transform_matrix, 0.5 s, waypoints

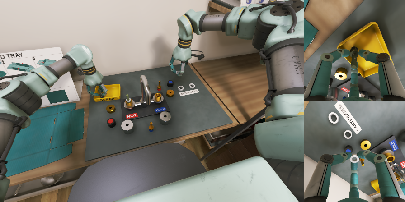R 591 -297 1034, -1 0 -100, -35 94 0, 18, tips 0 -16 145, 15 8 145, -15 8 145. L 637 152 938, 0 0 -100, 99 -17 0, 26, tips 0 21 146, 18 -10 146, -18 -11 146. Base. Head -14 51. Camera 102 -20 1447, 61 -16 -78, -25 -97 0
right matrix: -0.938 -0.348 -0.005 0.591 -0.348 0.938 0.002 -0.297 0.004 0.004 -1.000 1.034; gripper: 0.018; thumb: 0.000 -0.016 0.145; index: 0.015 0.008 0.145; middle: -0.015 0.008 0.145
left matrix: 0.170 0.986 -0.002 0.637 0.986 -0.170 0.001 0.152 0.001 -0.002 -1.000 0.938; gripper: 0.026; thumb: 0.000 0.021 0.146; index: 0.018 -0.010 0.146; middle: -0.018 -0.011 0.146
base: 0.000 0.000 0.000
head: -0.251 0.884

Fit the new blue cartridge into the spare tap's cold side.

right matrix: -0.938 -0.348 -0.005 0.591 -0.348 0.938 0.003 -0.298 0.004 0.005 -1.000 1.034; gripper: 0.002; thumb: 0.000 -0.005 0.140; index: 0.003 -0.001 0.138; middle: -0.004 0.001 0.138
left matrix: 0.169 0.986 -0.002 0.633 0.986 -0.169 0.001 0.149 0.000 -0.002 -1.000 0.988; index: 0.019 -0.011 0.146
head: -0.249 0.883
